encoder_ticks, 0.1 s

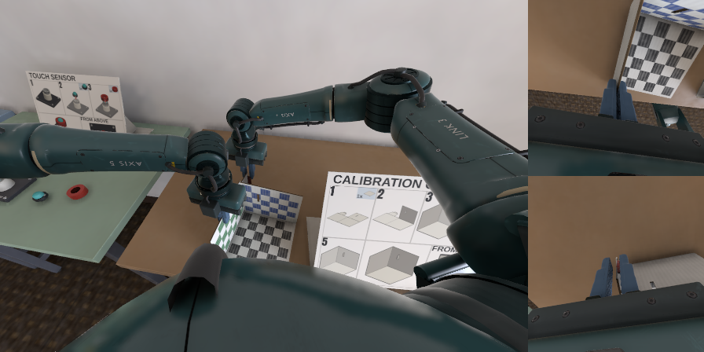R joints 90 19 -107 79 -88 74 89, 514 -76 111, 1 -1 -100, -49 -87 0, 13. L joints 92 17 -104 110 -93 79 -118, 361 16 140, 2 3 -100, -51 -86 -3, 2. Torso joints 485. Base. Camera 105 -20 561, 64 -17 -75, -25 -97 0
3069,2265,835,2946,1052,2887,3063,13,3098,2245,867,3299,985,2942,708,2,485,0,0,2048

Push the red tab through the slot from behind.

3073,2268,830,2977,1051,2881,3097,12,3092,2239,857,3295,974,2940,713,0,485,0,0,2048
